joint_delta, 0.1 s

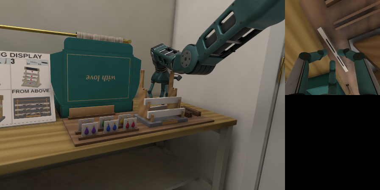R joints 3 49 54 -28 -73 -135, 673 -75 59, 1 0 -100, -68 73 -1, 32, tips 0 -24 153, 21 12 152, -21 12 153. Torso joints 629. Base. Camera -99 390 254, 89 -42 -19, -42 -90 6

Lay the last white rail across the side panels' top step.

R500499492499507504501t500500500i500501500m500500500 B500500500
